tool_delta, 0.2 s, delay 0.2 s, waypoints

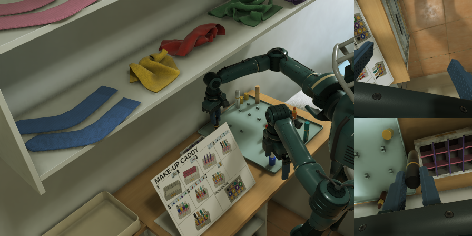R 37 1185 1506, 1 100 0, -70 1 -72, 20. L 216 1032 1042, 0 100 0, 29 0 -96, 110. Base. Camera 1362, -7 61 79, 99 12 0

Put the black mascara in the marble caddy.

R455587504499499500480 L500500500500500500500 B500500500
